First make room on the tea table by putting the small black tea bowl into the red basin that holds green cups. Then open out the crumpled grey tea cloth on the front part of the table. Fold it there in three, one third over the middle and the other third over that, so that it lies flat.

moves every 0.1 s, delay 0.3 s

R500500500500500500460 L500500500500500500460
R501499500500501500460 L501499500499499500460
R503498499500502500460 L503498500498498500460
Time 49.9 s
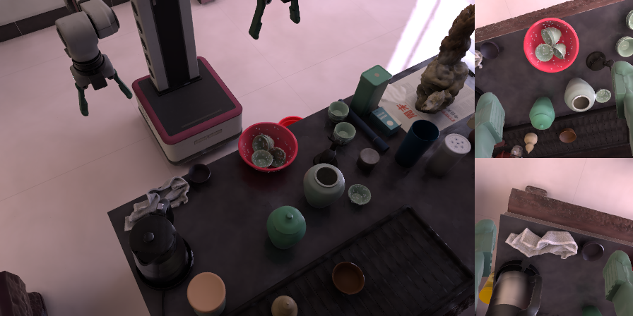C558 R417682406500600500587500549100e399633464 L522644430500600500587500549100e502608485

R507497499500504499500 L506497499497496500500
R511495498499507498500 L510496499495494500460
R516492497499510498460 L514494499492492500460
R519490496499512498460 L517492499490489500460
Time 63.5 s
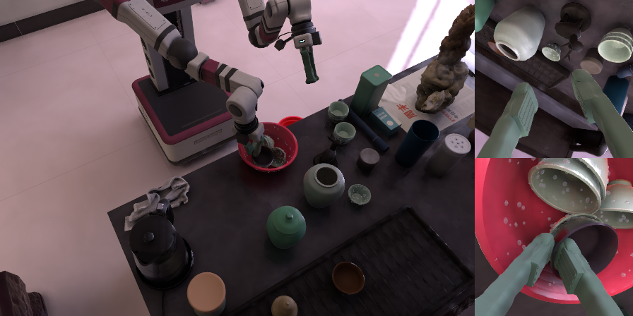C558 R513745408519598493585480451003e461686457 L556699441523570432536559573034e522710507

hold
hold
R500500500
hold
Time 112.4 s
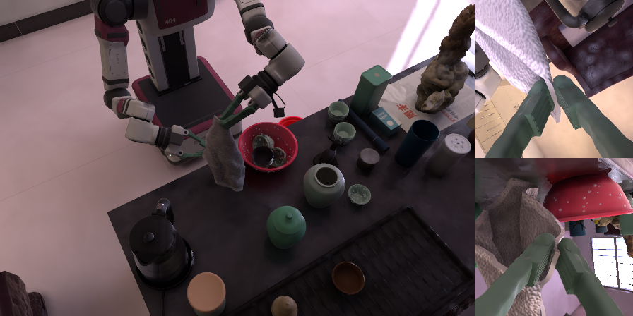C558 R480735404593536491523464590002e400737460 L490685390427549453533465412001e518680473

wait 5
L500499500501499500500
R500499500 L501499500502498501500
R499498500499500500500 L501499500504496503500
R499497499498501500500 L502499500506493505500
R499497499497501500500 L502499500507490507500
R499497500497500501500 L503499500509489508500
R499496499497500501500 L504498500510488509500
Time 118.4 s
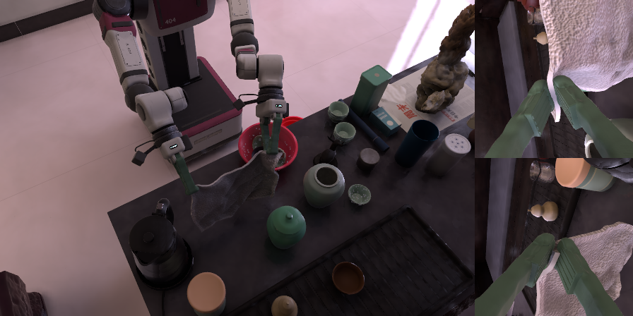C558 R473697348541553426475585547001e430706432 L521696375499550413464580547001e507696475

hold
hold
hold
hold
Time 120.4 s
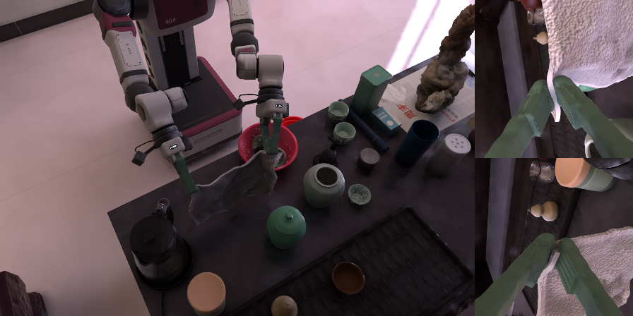C558 R473697348541553426475585547001e430706432 L521696375499550413464580547001e507696475

hold
hold
hold
hold
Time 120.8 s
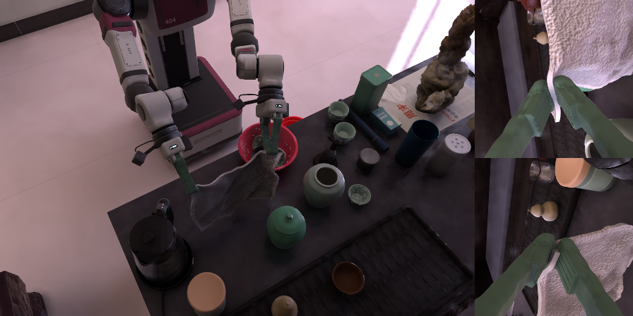C558 R473697348541553426475585547001e430706432 L521696375499550413464580547001e507696475

hold
hold
hold
hold
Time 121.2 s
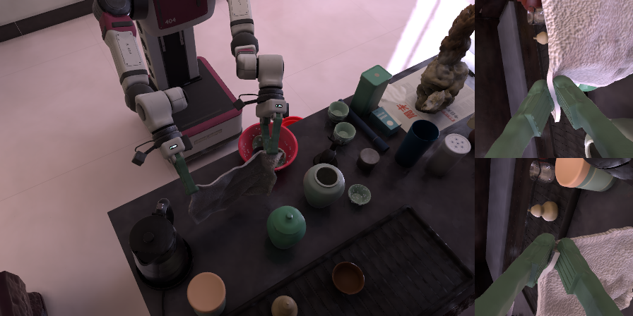C558 R473697348541553426475585547001e430706432 L521696375499550413464580547001e507696475

hold
hold
hold
hold
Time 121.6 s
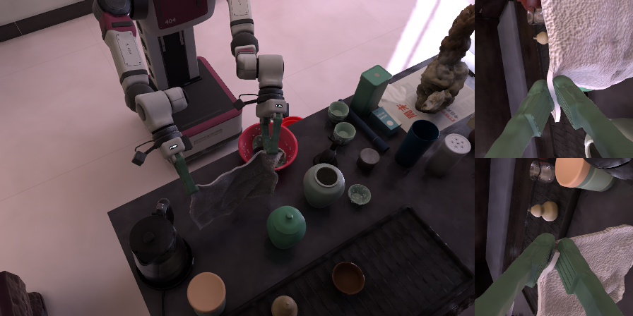C558 R473697348541553426475585547001e430706432 L521696375499550413464580547001e507696475

hold
hold
hold
hold
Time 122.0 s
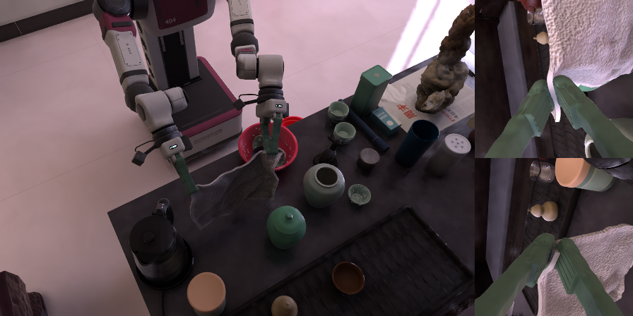C558 R473697348541553426475585547001e430706432 L521696375499550413464580547001e507696475

hold
hold
hold
hold
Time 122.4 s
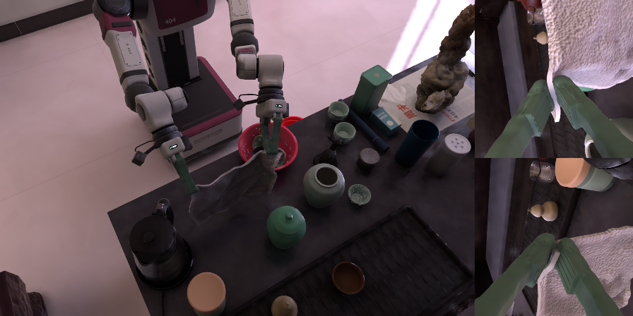C558 R473697348541553426475585547001e430706432 L521696375499550413464580547001e507696475

hold
hold
hold
hold
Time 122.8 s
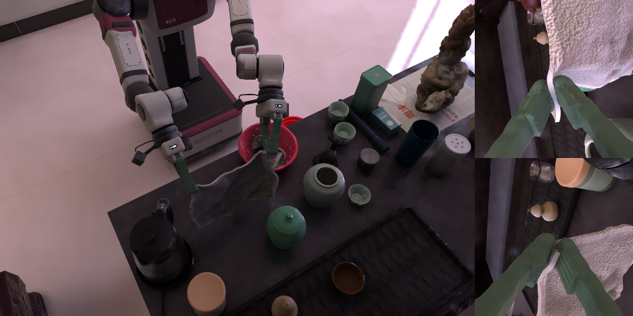C558 R473697348541553426475585547001e430706432 L521696375499550413464580547001e507696475

hold
hold
hold
hold
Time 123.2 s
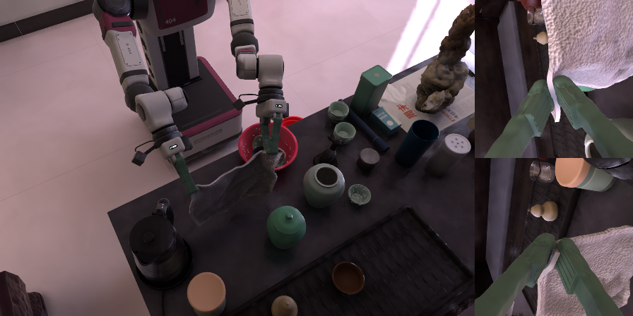C558 R473697348541553426475585547001e430706432 L521696375499550413464580547001e507696475

hold
hold
hold
hold
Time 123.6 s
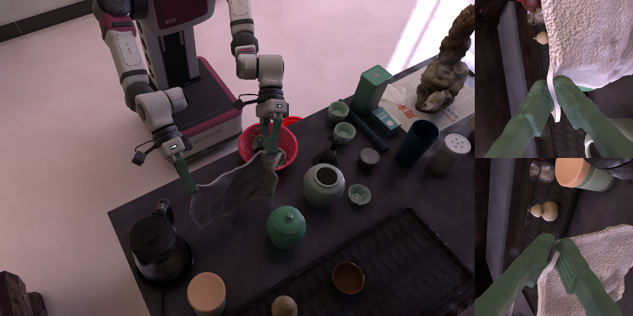C558 R473697348541553426475585547001e430706432 L521696375499550413464580547001e507696475

hold
hold
hold
hold
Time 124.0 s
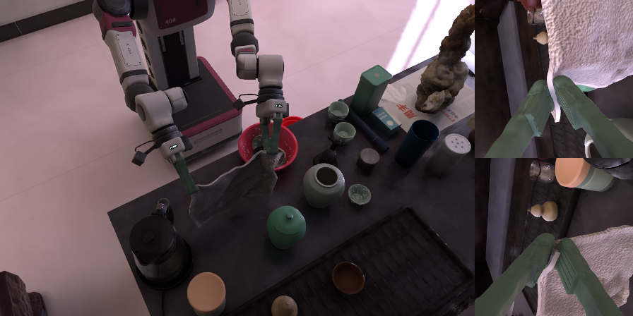C558 R473697348541553426475585547001e430706432 L521696375499550413464580547001e507696475

hold
hold
hold
hold
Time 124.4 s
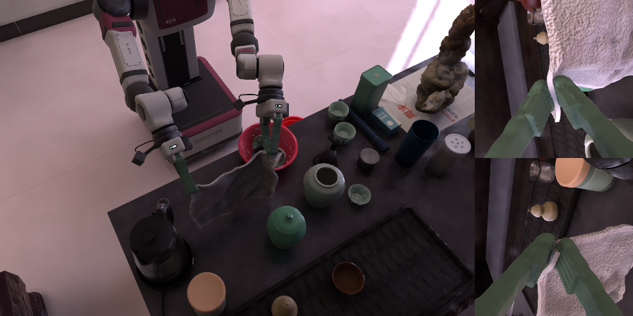C558 R473697348541553426475585547001e430706432 L521696375499550413464580547001e507696475

hold
hold
hold
hold
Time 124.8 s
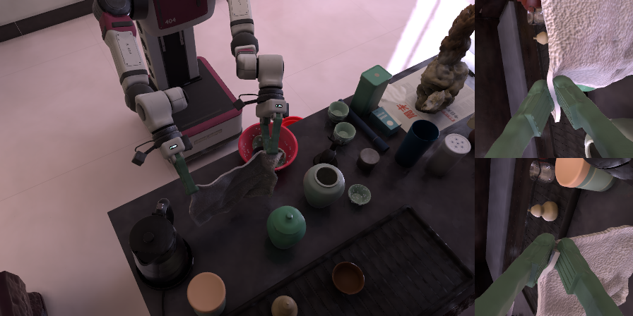C558 R473697348541553426475585547001e430706432 L521696375499550413464580547001e507696475

hold
hold
R501500497500499501500 L500501498500499499500
R501502493501499502500 L500503495501497497500
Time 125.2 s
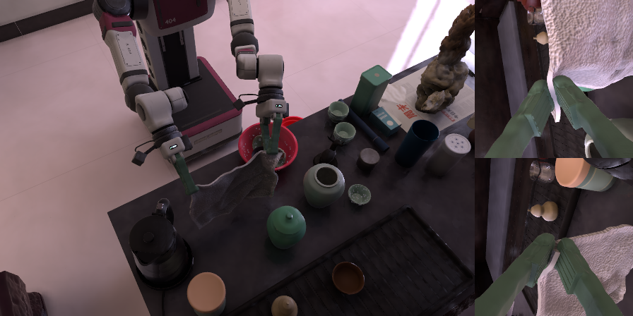C558 R473697348541553426475585547001e430706432 L521696375499550413464580547001e507696475

R500504487504500503500 L500506490501494494500
R500506482505500503500 L501508486501493492500
R501508481505499503500 L501511486501492492500
R501511482505500504500 L500513487501493493500
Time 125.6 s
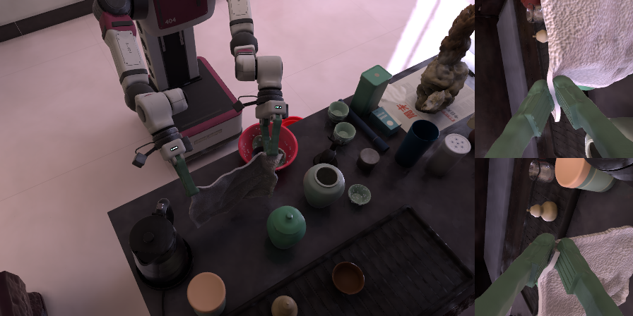C558 R473698347541554427473584548001e430705431 L521697374501551414464581547001e506695475

R500513488505500503500 L499516491501495495500
R499514495503500502500 L499517497502498498500
R497515503 L497517503505500501500
R494515510 L495516508508500503500
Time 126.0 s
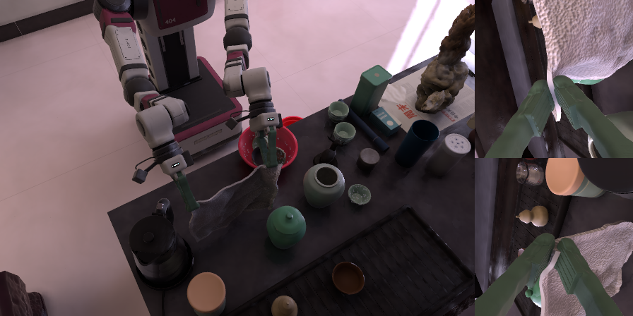C558 R473702339538562432469578554001e432695427 L521702367516551416469584545001e501688472

R491514515 L492515513511499505500
R489514519 L490514517514499506500
R487515521499500500500 L489515519515500506500
R487517521 L489516519515501507500
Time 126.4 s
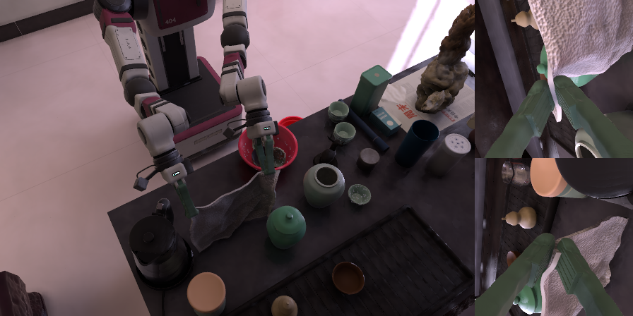C558 R472708339537565433468576556001e431698428 L520709368518557420468581550001e499686472

R487520520499500499500 L488518520515501508500
R488521520 L488519520514500508500
R488521521499499499500 L488520520514500508500
R487521520 L488519520514501508500
